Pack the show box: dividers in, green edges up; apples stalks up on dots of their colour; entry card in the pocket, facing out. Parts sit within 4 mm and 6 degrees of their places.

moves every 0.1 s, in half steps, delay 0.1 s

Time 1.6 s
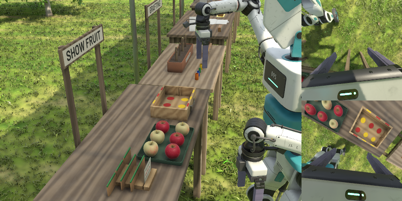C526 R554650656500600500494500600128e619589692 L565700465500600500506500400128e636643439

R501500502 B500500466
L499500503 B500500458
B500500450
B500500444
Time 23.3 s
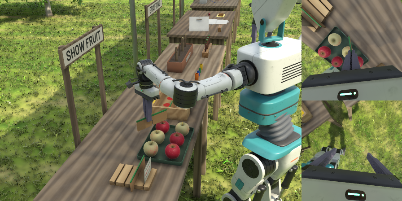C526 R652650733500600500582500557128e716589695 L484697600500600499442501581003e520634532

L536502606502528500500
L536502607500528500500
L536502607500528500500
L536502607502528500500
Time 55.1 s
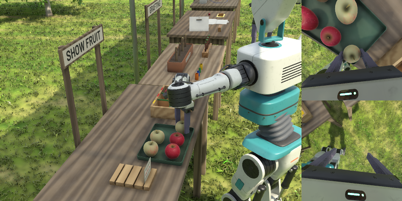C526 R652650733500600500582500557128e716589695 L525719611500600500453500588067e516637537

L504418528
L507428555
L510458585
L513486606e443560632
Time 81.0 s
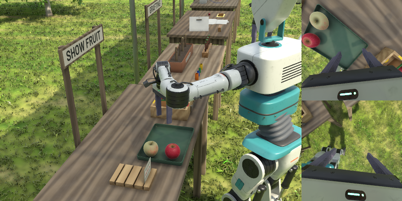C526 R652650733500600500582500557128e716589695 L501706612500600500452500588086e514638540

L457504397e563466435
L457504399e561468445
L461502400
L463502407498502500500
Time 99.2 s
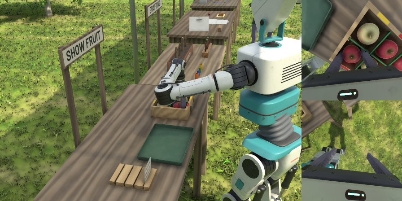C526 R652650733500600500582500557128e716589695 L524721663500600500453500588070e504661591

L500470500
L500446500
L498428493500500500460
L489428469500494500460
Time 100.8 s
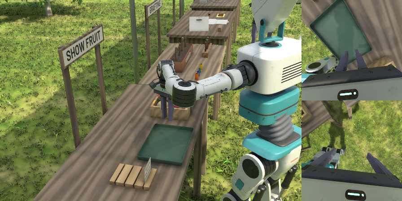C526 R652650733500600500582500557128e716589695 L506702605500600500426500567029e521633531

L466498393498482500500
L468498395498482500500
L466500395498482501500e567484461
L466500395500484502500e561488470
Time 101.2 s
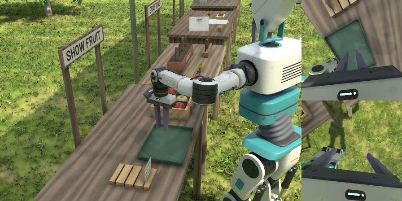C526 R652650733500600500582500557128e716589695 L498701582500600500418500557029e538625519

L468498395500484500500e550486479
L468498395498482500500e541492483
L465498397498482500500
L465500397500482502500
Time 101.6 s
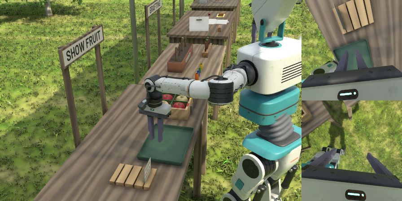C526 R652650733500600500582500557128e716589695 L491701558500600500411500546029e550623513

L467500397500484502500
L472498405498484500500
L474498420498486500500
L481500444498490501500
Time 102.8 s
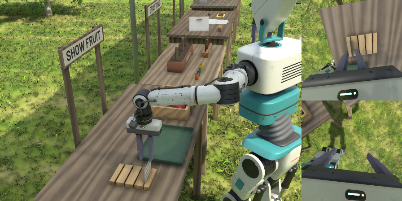C526 R652650733500600500582500557128e716589695 L481702527500600500404500529029e554623511

L500542502
L500538500
L500528498
L500516498
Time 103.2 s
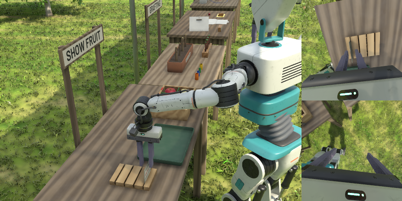C526 R652650733500600500582500557128e716589695 L481710527500600500404500529029e552625511

hold
hold
L500500502500500500472
hold
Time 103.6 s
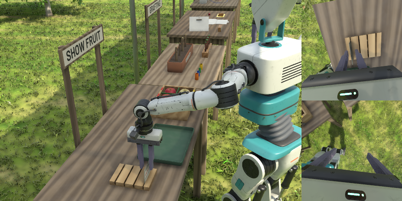C526 R652650733500600500582500557128e716589695 L481712527500600500404500529029e552626511

L500500500
hold
hold
hold
L500486500
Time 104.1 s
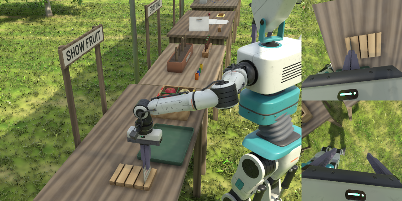C526 R652650733500600500582500557128e716589695 L481712527500600500404500529001e552626511

L500468500
L502444500
L503426505
L509418523
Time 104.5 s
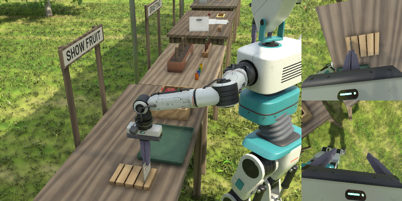C526 R652650733500600500582500557128e716589695 L481705527500600500404500529001e553624511

L518422544
L530450571e510488500
L539478592
L541494601
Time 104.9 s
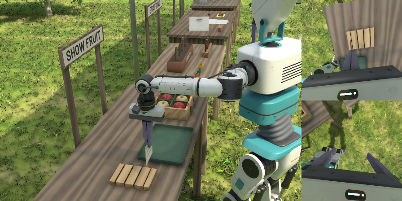C526 R652650733500600500582500557128e716589695 L485689537500600499404500529001e556619512

L543502603
L543504603
L543502603
L543502603
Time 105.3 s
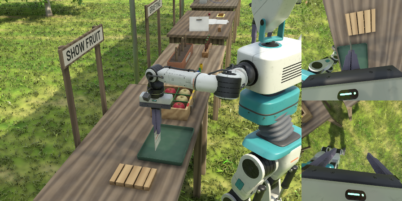C526 R652650733500600500582500557128e716589695 L494689559499600499404500529001e554618513

L543502603
L543502603
L543502603e428522534
L543500601e420532542
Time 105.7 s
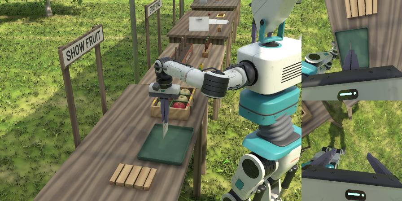C526 R652650733500600500582500557128e716589695 L504689582500600499404500529001e543618518

L543500601e413542555
L543502603
L541502603
L541502603
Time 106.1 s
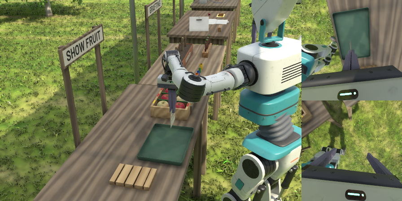C526 R652650733500600500582500557128e716589695 L514689604500600499404500529001e523628530

L543502603e418606632
L545502604e440584644
L545500604e459546642
L545500604e474512632
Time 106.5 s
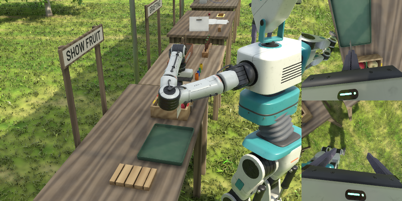C526 R652650733500600500582500557128e716589695 L523689626500600500404500529001e505649559

L545500604e484490617
L545502604e494474610
L543502603e501464599
L543502603e509454597
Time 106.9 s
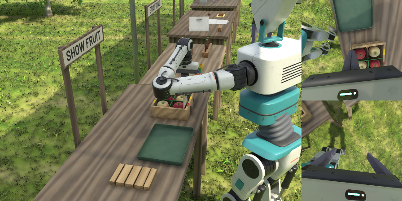C526 R652650733500600500582500557128e716589695 L533690649500600499404500529001e501648587

Re500500500 L543502601e517450591
L539500592e523458584
L534500580e523478567
L525502558
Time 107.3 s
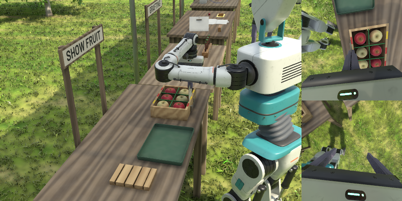C526 R652650733500600500582500557128e716588695 L541690671499600498404500529001e505638608

L516502537
L508500518
hold
hold
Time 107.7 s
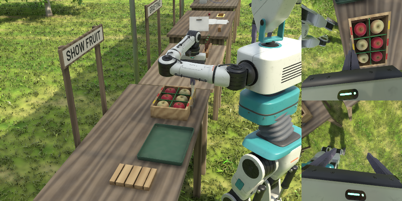C526 R652650733500600500582500557128e716589695 L545690680500600499404500529001e509637616

hold
hold
L500512500
L500524500
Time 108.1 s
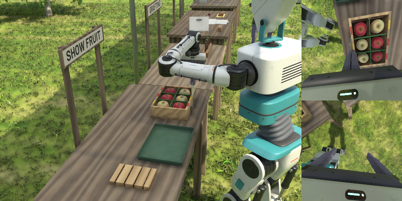C526 R652650733500600500582500557128e716589695 L545690680500600500404500529001e508637616

L498532500
L498532501
L498532501
L496530501
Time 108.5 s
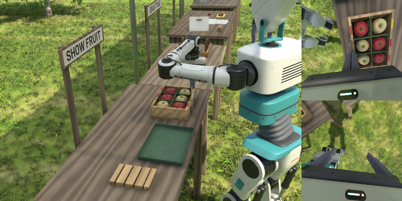C526 R652650733500600500582500557128e716589695 L545696680500600500404500529001e508640616

L496530501
L500530500
L500530500
L500532500
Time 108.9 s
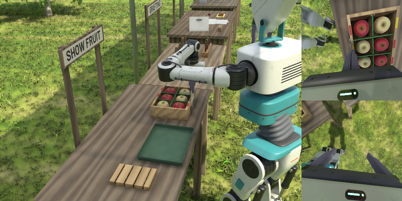C526 R652650733500600500582500557128e716589695 L545703680500600500404500529001e508644615

L500532500
L500528500
L500516500
hold
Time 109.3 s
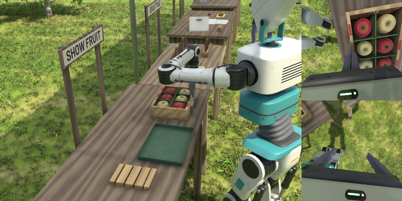C526 R652650733500600500582500557128e716589695 L545710680500600500404500529001e508647615

hold
L500502500500500500521
hold
hold
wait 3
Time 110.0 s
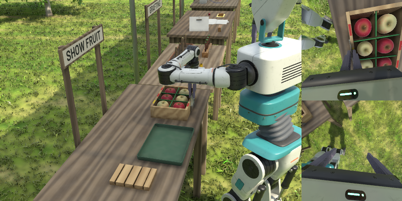C526 R652650733500600500582500557128e716589695 L545710680500600499404500529020e508647615

hold
hold
L500486500
L500470500
L500448498e497470497
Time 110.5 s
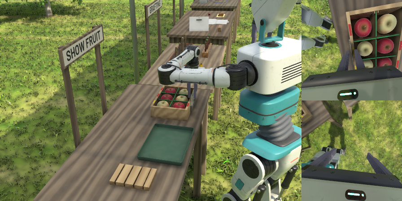C526 R652650733500600500582500557128e716589695 L545709680500600500404500529022e508647615

L498432491500500500540
L492424473500500500540
L485426451500500500540
L482438440500500500540
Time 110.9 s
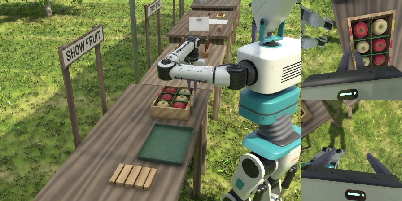C526 R652650733500600500582500557128e716588695 L544695677500600500404500529022e507640613

L482450440498500500540
L487466454498500500538
L491478469e493476468
L496490485
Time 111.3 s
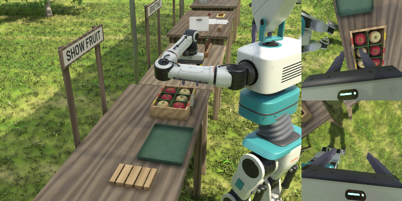C526 R652650733500600500582500557128e716588695 L540684665500600501404500529062e503636602

hold
hold
hold
hold
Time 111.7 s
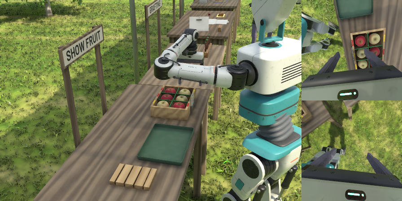C526 R652650733500600500582500557128e716589695 L540683663500600500404500529100e503633600

hold
hold
hold
hold
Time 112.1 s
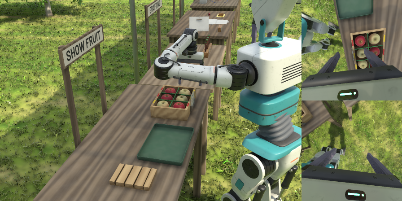C526 R652650733500600500582500557128e716589695 L540683663500600500404500529100e503633600

hold
hold
hold
hold
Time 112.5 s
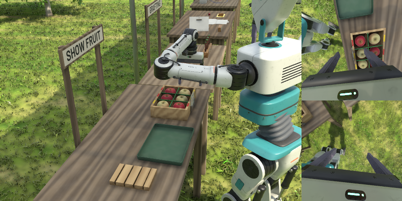C526 R652650733500600500582500557128e716589695 L540683663500600500404500529100e503633600

done
